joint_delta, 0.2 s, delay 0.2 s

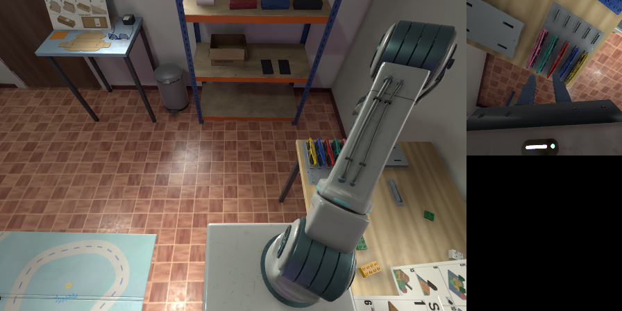R joints 27 49 -11 85 11 47 -72, 550 -330 210, 0 0 -100, -50 87 0, 28. Torso joints 595. Base. Head 0 57. Camera -7 150 870, 54 0 -84, 0 -100 0

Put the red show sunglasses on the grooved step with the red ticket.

R457550479538555420649500 B500500500 E499500
